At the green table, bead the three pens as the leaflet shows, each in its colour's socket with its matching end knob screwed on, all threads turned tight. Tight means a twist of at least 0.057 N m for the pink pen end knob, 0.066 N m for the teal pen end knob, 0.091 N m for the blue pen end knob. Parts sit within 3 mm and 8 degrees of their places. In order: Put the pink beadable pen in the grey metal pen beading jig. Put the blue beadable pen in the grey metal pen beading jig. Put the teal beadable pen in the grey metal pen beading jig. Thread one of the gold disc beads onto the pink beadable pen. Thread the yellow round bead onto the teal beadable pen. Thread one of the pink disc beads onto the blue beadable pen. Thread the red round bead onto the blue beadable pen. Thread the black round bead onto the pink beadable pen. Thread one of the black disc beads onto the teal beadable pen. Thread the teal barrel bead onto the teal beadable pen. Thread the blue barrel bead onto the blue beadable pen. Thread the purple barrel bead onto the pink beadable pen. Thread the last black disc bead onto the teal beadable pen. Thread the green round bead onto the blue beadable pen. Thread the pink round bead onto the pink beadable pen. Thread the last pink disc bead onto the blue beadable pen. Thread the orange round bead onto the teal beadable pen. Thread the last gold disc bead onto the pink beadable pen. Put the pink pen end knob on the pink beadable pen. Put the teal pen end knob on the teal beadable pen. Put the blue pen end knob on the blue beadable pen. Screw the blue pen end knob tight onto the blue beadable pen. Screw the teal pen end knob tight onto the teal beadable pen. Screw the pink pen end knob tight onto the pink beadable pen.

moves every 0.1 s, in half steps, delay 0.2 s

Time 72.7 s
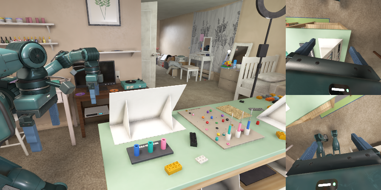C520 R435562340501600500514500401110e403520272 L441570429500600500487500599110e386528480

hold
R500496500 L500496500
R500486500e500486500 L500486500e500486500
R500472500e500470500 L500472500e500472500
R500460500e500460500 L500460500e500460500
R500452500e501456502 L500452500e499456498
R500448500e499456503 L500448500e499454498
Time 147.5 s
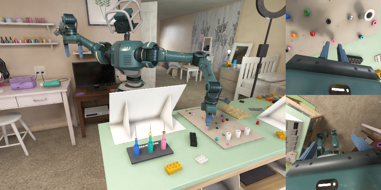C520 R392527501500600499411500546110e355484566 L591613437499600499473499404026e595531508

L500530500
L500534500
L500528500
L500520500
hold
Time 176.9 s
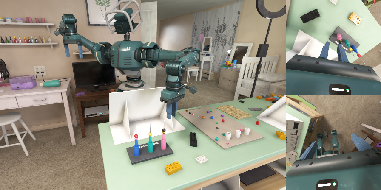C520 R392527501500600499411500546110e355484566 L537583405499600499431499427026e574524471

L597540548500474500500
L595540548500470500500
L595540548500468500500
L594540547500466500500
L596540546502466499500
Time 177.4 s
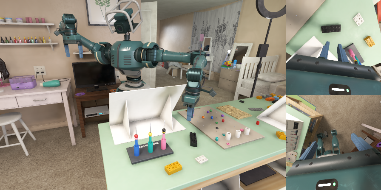C520 R392527501500600499411500546110e355484566 L562594417499600499453499412026e587528489

Re499500498 L597542548502466499500e525516557
L595542548500466500500
L592540547500466500500
L594540547500466500500
L588536543500468500500
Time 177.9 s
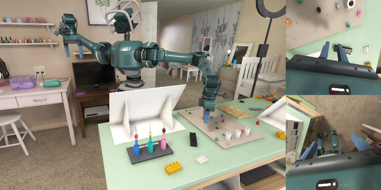C520 R392526501500600499411500546110e355484566 L590606431499600499486499401026e593531504

L575532537500474500500
L558524529499480498500
L538516518499486498500
L523510512500492500500
L511504504
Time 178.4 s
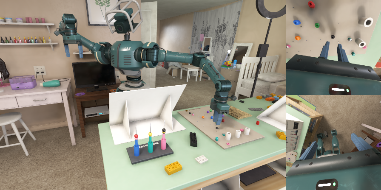C520 R392527501500600499411500546110e355484566 L606612439499600499506499400026e595532510

hold
hold
hold
L500510500
L501522502
L500532500
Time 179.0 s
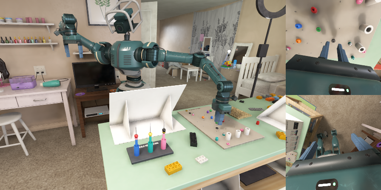C520 R392527501500600499411500546110e355484566 L607613439499600499507499400026e595532510

L500534500e496508486
L500528500
L500518500
L500508500
hold
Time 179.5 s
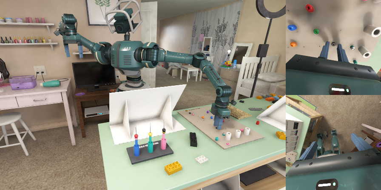C520 R392527501500600499411500546110e355484566 L607621440499600499507499400026e594533507

hold
L500500500500500500474
hold
hold
hold
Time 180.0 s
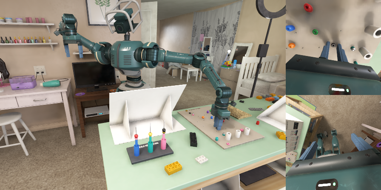C520 R392527501500600499411500546110e355484566 L607621439499600499507499400015e594533506

L500498500
L500484500
L496466500
L481448495500506500500
L460438489500514500500
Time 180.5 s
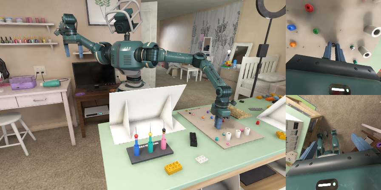C520 R392527501500600499411500546110e355484566 L607618439499600499507499400013e595533508

L437438481502522499500
L417444475502526499500
L404452469500526500500
L400458469500526500500e492502471
L400464469501526502500
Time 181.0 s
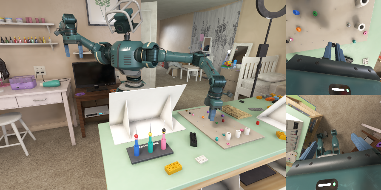C520 R392527501500600499411500546110e355484566 L586601433500600499485499401013e595531508

L399468467501524502500
L397470468501524502500
L395470469500526500500
L397470468500526500500
L400470465500526500500
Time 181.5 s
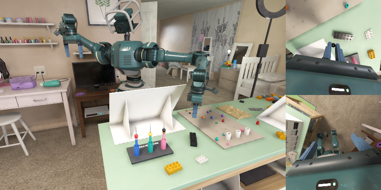C520 R392527501500600499411500546110e355484566 L562593426499600499464499407013e591529496

L401470462501526502500
L401468458501526502500
L402470455500528500500
L404470450498532501500e438476433
L408470444498532501500e429474431
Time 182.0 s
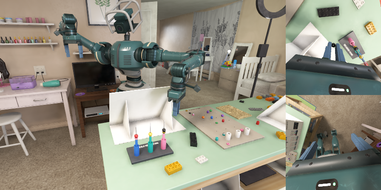C520 R392526501500600499411500546110e355484566 L535585415499600500442500418013e579526477

L415470439498532501500e421474434
L421478438500528500500e417484440
L431482440498522501500e421490449
L445494454498520501500
L460502467498518501500
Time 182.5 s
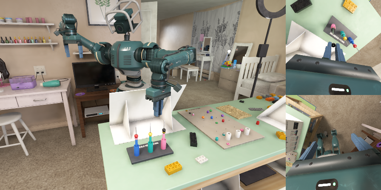C520 R392526501500600499411500546110e355484566 L513578400499600500423500437013e558520460

L476510480500512500500
L488514488
hold
hold
L500500500
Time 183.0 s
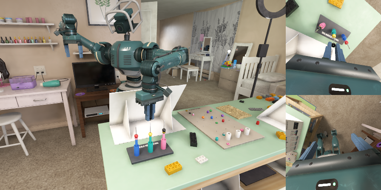C520 R392527501500600499411500546110e355484566 L507581394499600500417499444013e550521456

hold
hold
L501502497
L502506495
L503508492
L502510495
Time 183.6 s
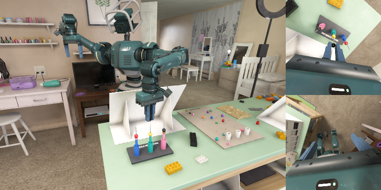C520 R392527501500600499411500546110e355484566 L507581394499600500417499444013e550521456

L501510497
L500512500
L500512500
L500508500
hold
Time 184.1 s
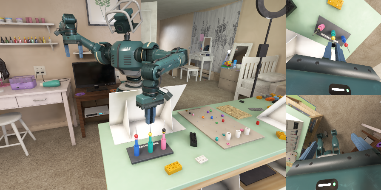C520 R392527501500600499411500546110e355484566 L507584393499600500417499444013e549523456

hold
L502514499
L502530499
L503542501
L500544500
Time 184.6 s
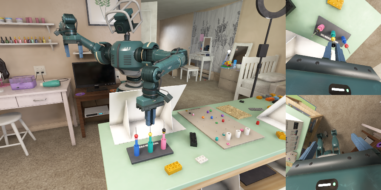C520 R392527501500600499411500546110e355484566 L507587393499600500417499444013e549524455

L500536500
L500522500498500501512
hold
L502502499500500500500
hold
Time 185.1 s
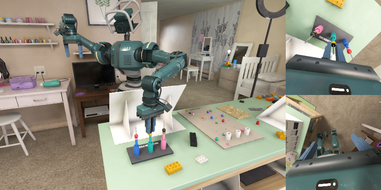C520 R392527501500600499411500546110e355484566 L507595393499600500417499444024e549527455

L500498500
L500482500
L500464500e503480503
L500446500e503474501
L500436500e503474503
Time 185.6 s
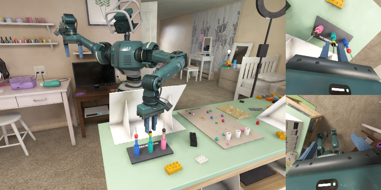C520 R392527501500600499411500546110e355484566 L507591393499600500417499444025e549525455

L506444498500498500500e503478503
L519462494500494500500
L543484488500488500500
L566502482500482500500
L588518482502474499500
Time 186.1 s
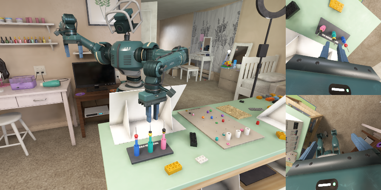C520 R392527501500600499411500546110e355484566 L512579392499600499420499440025e551521457

L600528483500470500500
L605532490500470500500
L605534501500472500500e536510517
L603536508500474500500
L604536514499474498500
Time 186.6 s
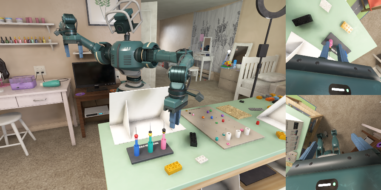C520 R392526501500600499411500546110e355484566 L538587388498600500438499422025e560524461

L603536521499476498500
L602536524500478500500
L601536528500476500500
L599536533500474500500
L594534542500472500500
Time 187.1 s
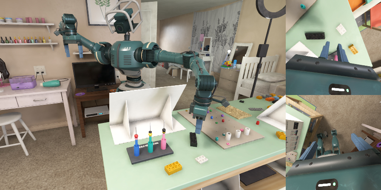C520 R392527501500600499411500546110e355484566 L565596394499600500457499410025e570528468

L591534550500470500500
L581534557499472498500
L570534557499474498500
L554534549500478500500
L537534536500484500500
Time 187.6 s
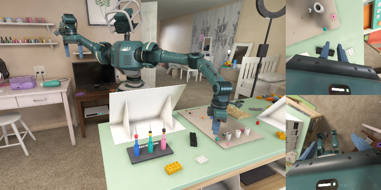C520 R392526501500600499411500546110e355484566 L588606407499600499482499402025e581530480

L520530522500492500500
L510524509
L503512503
L500504500
hold
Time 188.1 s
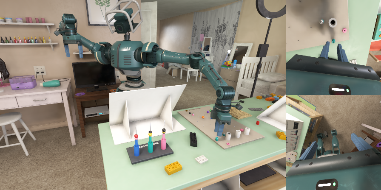C520 R392527501500600499411500546110e355484566 L594613413499600499489499401025e583531483

hold
L500510500
L500522500
L500532500
L499536498
L500530500
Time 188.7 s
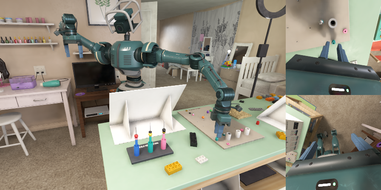C520 R392527501500600499411500546110e355484566 L594617413499600499489499401025e582532481

L500518500
L500508500500498500500
hold
hold
L500500500500500500475
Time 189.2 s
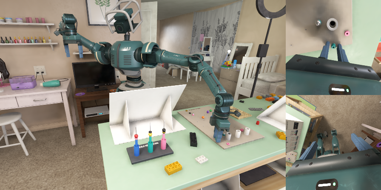C520 R392527501500600499411500546110e355484566 L594622413499600499490499400025e580533479

hold
hold
hold
hold
hold
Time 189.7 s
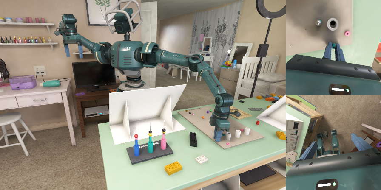C520 R392527501500600499411500546110e355484566 L594622413499600499490499400012e580533479

L500496500
L500482500
L497468499
L492458497500502500500
L482454493500504500500
L468452486500512500500
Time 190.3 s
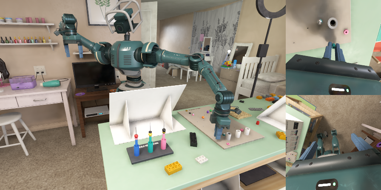C520 R392527501500600499411500546110e355484566 L593616412499600499490499401012e582531481

L452452479500520500500
L434450472500526500500
Re500500500 L417450464500526500500e480486474
L409452461502524499500
L406454458500522500500
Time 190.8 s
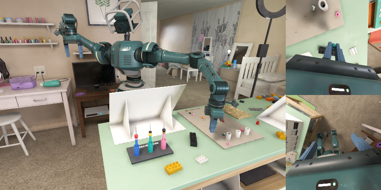C520 R392526501500600499411500546110e355484566 L579602406499600499472499404012e581529480

L405462460501522502500
L405462460501522502500
L404464463500524500500
L401464467500526500500
L399464472500526500500
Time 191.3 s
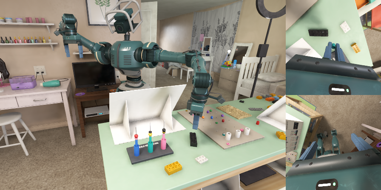C520 R392527501500600499411500546110e355484566 L553591395499600500452499412012e571526469

L396462477500528500500
L397464488500532500500
L396466497500534500500e454482474
L401470508498530501500e463478479
L408474514499526503500
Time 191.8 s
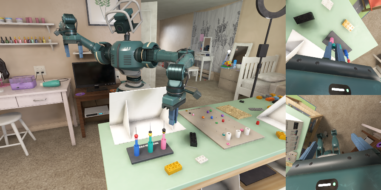C520 R392526501500600499411500546110e355484566 L525582391499600500430500429012e557523459

L424486515501522502500
L442498512500518500500
L466512508500512500500
L483516505
L494510501
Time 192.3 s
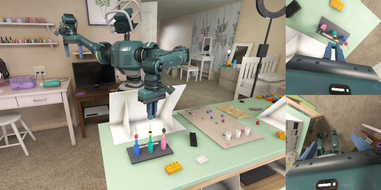C520 R392527501500600499411500546110e355484566 L507579394499600500418499443012e551521456

hold
L500500500
hold
L502502499
L503504497
L501506493
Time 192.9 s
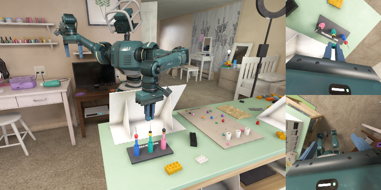C520 R392527501500600499411500546110e355484566 L506580394499600500417499444012e551522456

L501508493
L500510496
L501510497
L500510500
L500512500
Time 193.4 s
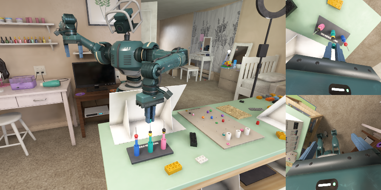C520 R392527501500600499411500546110e355484566 L507583393499600500417499444012e550523456

hold
hold
hold
L502512499
L504526500
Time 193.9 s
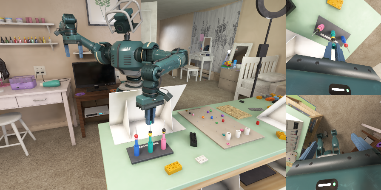C520 R392527501500600499411500546110e355484566 L507584393499600500417499444012e550523456

L504536500
L502538499
L500530500
L498518501500502500513
L500508500
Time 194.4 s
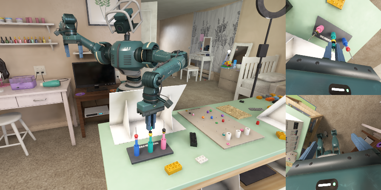C520 R392527501500600499411500546110e355484566 L507592393499600500417499444012e549527455

hold
L500500500
L500498500
L500484500
L500464500
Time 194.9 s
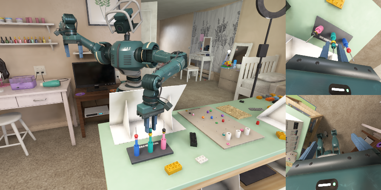C520 R392527501500600499411500546110e355484566 L507593393499600500417499444025e549527455

L500444500e503470503
L501434502e503468503
L508442503500498500500
L518462507502496499500
L535478515502486499500
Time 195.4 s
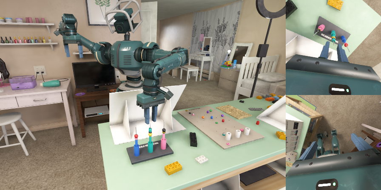C520 R392527501500600499411500546110e355484566 L508580393498600499417498444025e551521456

L550486524500474500500
L571500535500468500500
L589512540500468500500
L598524545500472500500
L596530546500474500500
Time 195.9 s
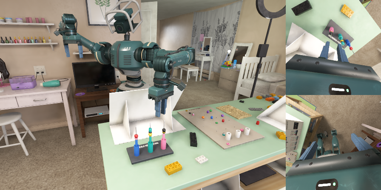C520 R392527501500600499411500546110e355484566 L524578400499600500432499427025e565522464

L594534547502472499500
L595534548502468499500
L594536551500468500500
L593534554500468500500
L590534557502466499500
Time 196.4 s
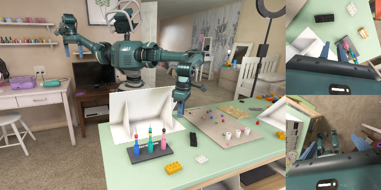C520 R392527501500600499411500546110e355484566 L549587413499600499454499411025e583527482

L587534561500466500500
L584534564500468500500e536516578
L583534567500468500500e530518581
L580534570502468499500e526518580
L578534571502468499500
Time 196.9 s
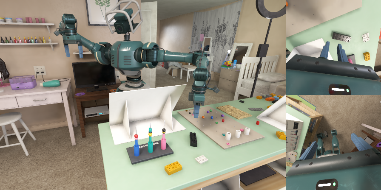C520 R392527501500600500411500546110e355484566 L573596430499600499483499401025e593531503

L575534574500468500500
L574532577500468500500
L575530579500468500500e507506577
L574530577500468500500e503506573
L573530573500468500500e499508568
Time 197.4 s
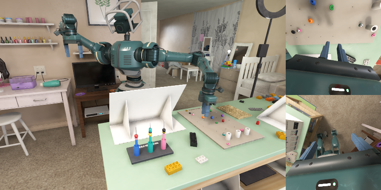C520 R392527501500600499411500546110e355484566 L593605450499600499513499401025e597532524

L568530571502470499500e497506558
L556524559502474499500e496506545
L544520546500480500500
L531512530500488500500
L519508518500494500500
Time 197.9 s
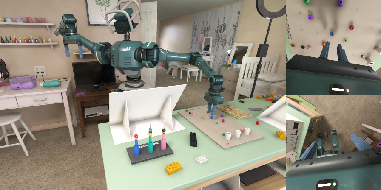C520 R392526501500600499411500546110e355484566 L610612467499600499538499407025e596534538

hold
L503500501500498500500
L500500500
hold
L500502500
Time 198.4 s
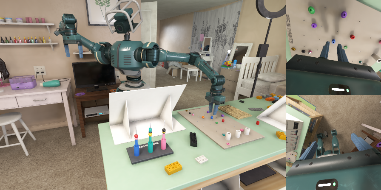C520 R392527501500600499411500546110e355484566 L612613469499600499541499409025e596534540

L500510500
L500522500
L500532500
L500534500
L500526500
L500518500
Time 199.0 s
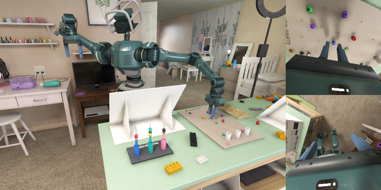C520 R392527501500600499411500546110e355484566 L612619469499600499541500409025e596536538

hold
hold
L500500500
L500500500500500500475
hold
